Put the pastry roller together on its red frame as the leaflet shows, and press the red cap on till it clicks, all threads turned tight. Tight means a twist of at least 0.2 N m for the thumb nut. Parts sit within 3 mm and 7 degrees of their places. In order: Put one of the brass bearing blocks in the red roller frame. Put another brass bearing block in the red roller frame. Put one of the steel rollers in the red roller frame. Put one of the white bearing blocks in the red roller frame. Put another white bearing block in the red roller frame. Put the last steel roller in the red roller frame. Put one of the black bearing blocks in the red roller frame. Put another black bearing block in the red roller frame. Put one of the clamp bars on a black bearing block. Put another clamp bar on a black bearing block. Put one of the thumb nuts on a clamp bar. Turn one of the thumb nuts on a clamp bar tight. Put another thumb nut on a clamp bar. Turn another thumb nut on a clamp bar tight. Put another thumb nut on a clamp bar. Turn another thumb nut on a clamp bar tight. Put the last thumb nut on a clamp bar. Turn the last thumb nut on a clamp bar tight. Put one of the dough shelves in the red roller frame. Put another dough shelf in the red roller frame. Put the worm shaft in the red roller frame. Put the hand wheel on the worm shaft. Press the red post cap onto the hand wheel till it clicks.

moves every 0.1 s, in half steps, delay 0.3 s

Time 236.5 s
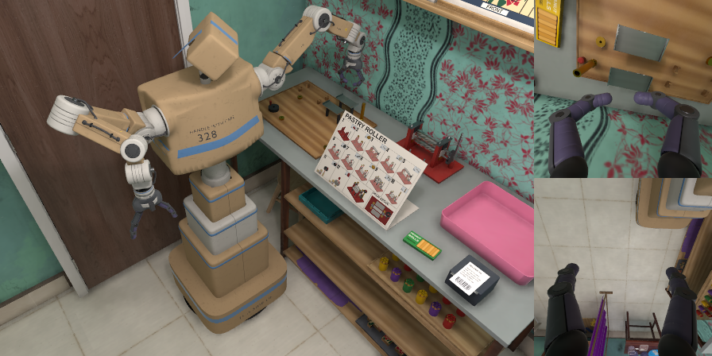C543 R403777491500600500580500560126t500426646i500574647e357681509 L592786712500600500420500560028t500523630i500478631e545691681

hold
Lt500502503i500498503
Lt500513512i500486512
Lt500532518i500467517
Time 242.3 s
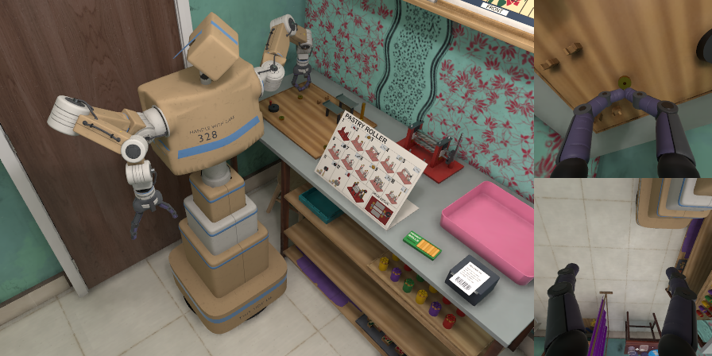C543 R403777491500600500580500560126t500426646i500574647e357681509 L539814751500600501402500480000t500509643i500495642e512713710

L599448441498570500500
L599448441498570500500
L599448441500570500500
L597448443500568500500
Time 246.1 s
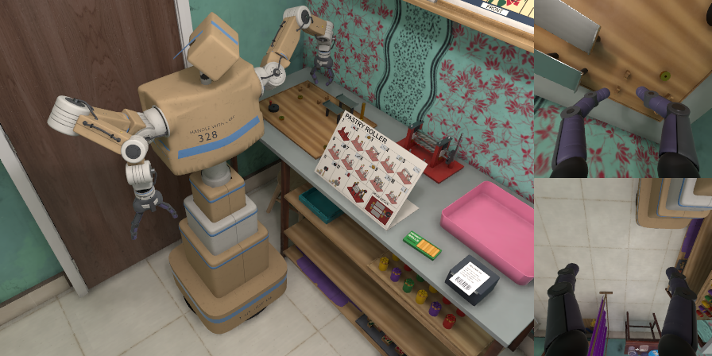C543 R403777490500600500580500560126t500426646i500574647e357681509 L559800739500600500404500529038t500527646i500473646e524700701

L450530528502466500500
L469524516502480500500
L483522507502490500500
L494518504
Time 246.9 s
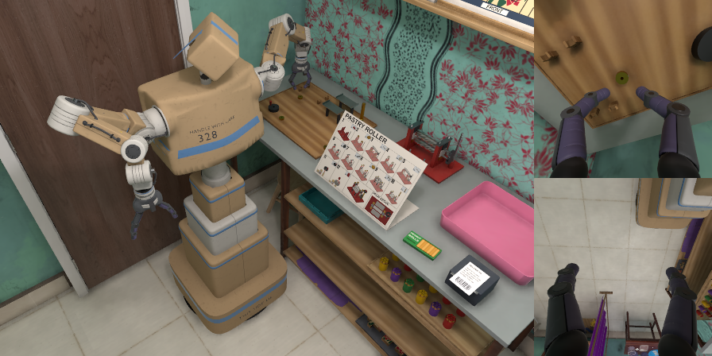C543 R403777490500600500580500560126t500426646i500574647e357681509 L536815753500600500403500475038t500527646i500473646e511713710

hold
L498498498
hold
hold
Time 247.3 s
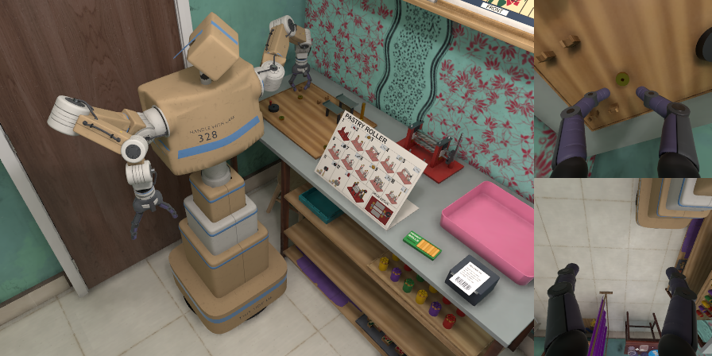C543 R403777490500600500580500560126t500426646i500574647e357681509 L536816753500600500403500475038t500527646i500473646e511715710

hold
hold
L500496498
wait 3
L500514498
L500530496
L500536496
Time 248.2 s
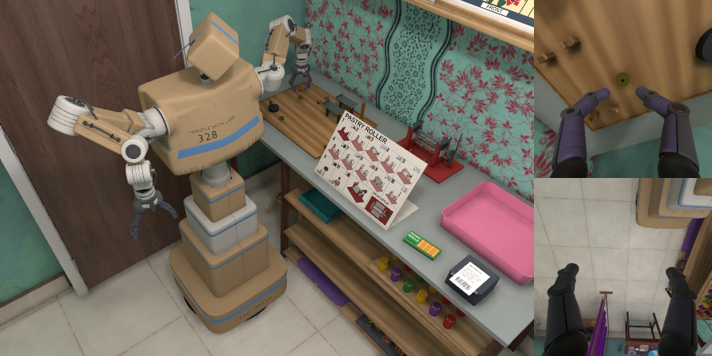C543 R403777490500600500580500560126t500426646i500574647e357681509 L536816753500600500403500475038t500527646i500473646e511714710

L500534498
L500528498
L498520498
L498510500
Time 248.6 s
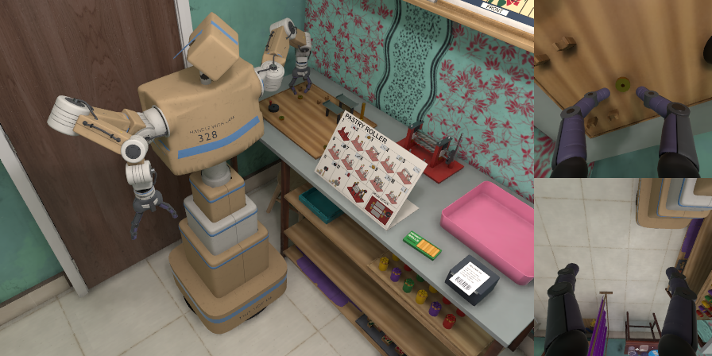C543 R403777490500600500580500560126t500426646i500574647e357681509 L537823752500600500403500475038t500527646i500473646e512720711

L498506500
L498502500
hold
hold
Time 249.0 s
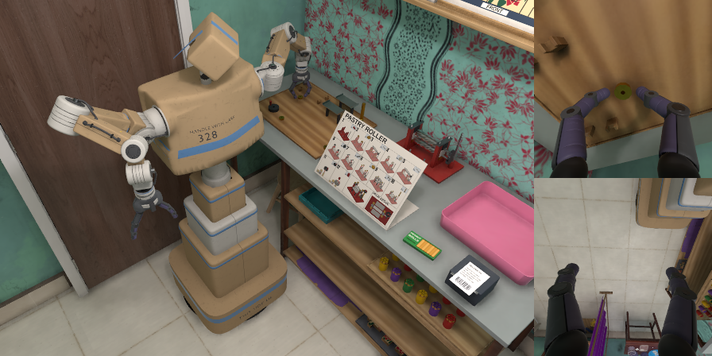C543 R403777490500600500580500560126t500426646i500574647e357681509 L537827752500600500403500475038t500527646i500473646e512723711

L500498498t500495500i500505500
L500500498t500489500i500511500
Lt500489500i500511500
Lt500498499i500504499
Lt500495498i500509497
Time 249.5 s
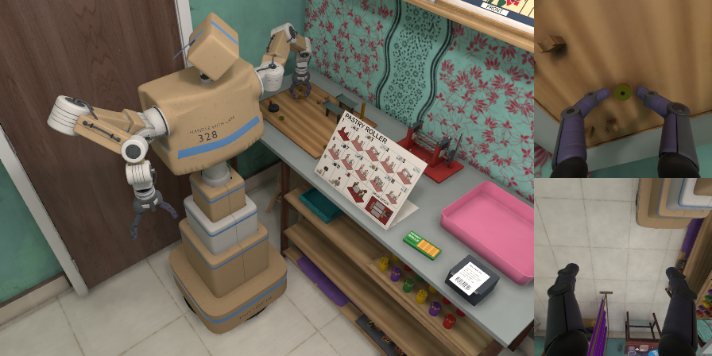C543 R403777490500600500580500560126t500426646i500574647e357681509 L537828752500600500403500475036t500526646i500474646e513724711

L498494500t500490496i500516494
L498474500t500488495i500517493
L500450498t500487495i500518493
L504434494500504500500
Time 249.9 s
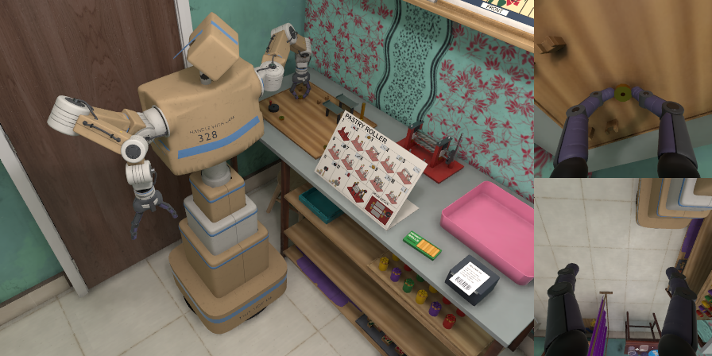C543 R403777490500600500580500560126t500426646i500574647e357681509 L537828752500600500403500475021t500519646i500481646e513724711

L513428489500510500500t500488496
L538434475498526500500
L563438459498544500500
L584444446500556500500e555446468
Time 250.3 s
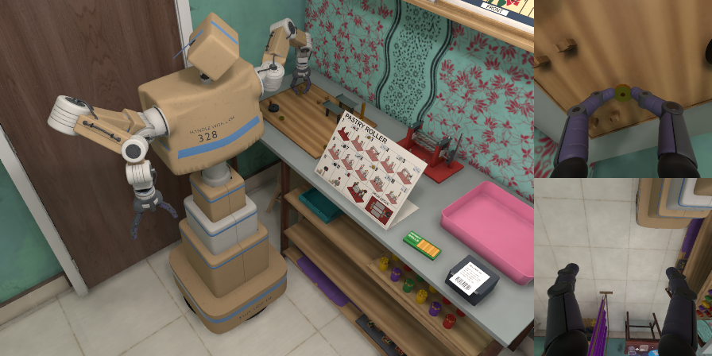C543 R403777491500600500580500560126t500426646i500574647e357681509 L537820752500600501403500476020t500518645i500482646e512716711

L599446437500564500500
L601448434498568500500
L601450434498568500500
L599450435498566500500
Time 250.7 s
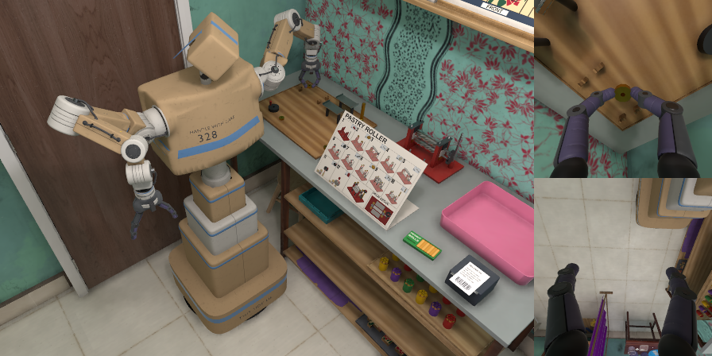C543 R403777491500600500580500560126t500426646i500574647e357681509 L553805742500600501401500511020t500518645i500482646e522702703

L601448436498568500500
L591452441500562500500
L578458448500554498500
L555468464498540498500
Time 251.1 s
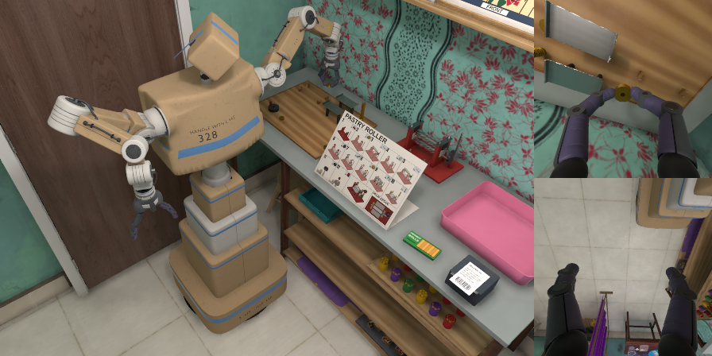C543 R403777490500600500580500560126t500426646i500574647e357681509 L572796730499600500415499553020t500518645i500482646e532697696

L536478477498526498500
L517488489498512498500
hold
hold
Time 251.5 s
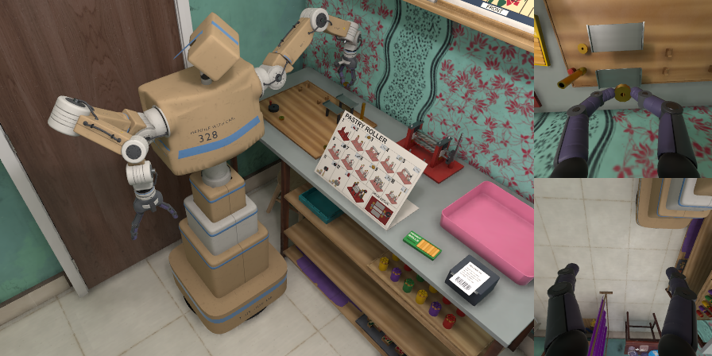C543 R403777490500600500580500560126t500426646i500574647e357681509 L590787718499600500444499583020t500518645i500482646e543695685

hold
L498496500500500500500
hold
B502500500
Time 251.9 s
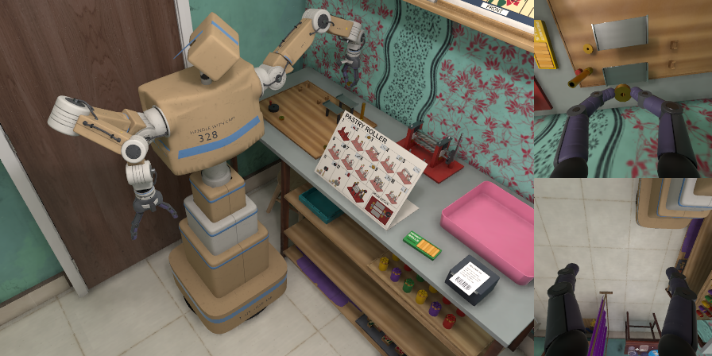C543 R403777490500600500580500560126t500426646i500574647e357681509 L592787717500600500447500585020t500518645i500482646e544695685

B507501500
B513502500
B519502500
B524502500
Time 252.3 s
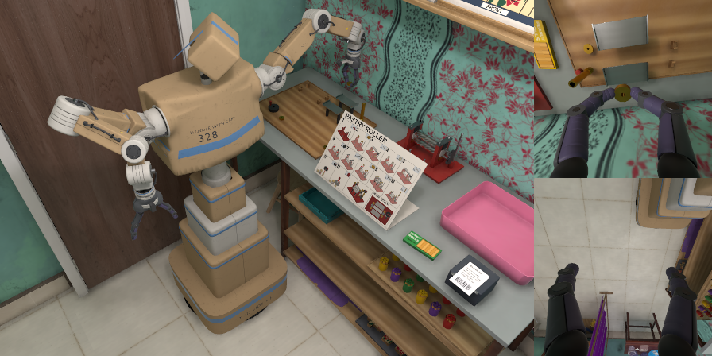C543 R403777490500600500580500560126t500426646i500574647e357681509 L592787717500600500447500585020t500518645i500482646e544695685

B528503501
B533504501
B538504500
B542504500
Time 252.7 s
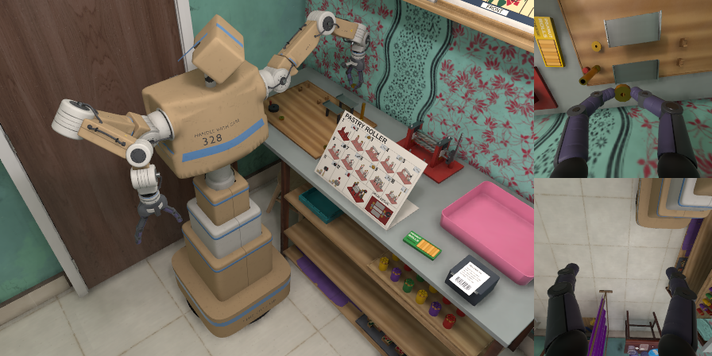C543 R409777483500600500580500560126t500426646i500574647e365681501 L598787710500600500447500585020t500518645i500482646e551695677

B544505500
L496496500 B548506500
B550505500
B553505501
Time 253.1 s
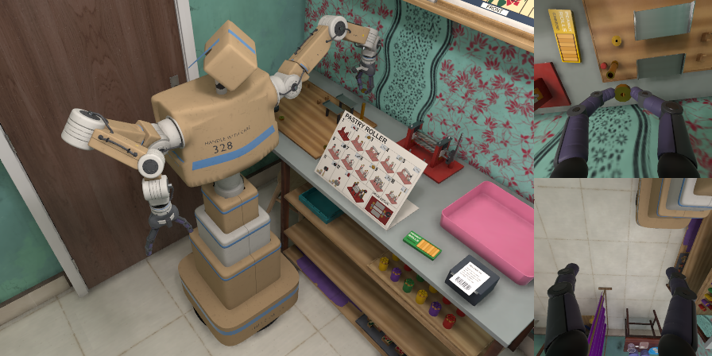C543 R421777471500600500580500560126t500426646i500574647e377681488 L610787698500600500447500585020t500518645i500482646e564695664

B553506501
B554506500
B554506500
B553506500
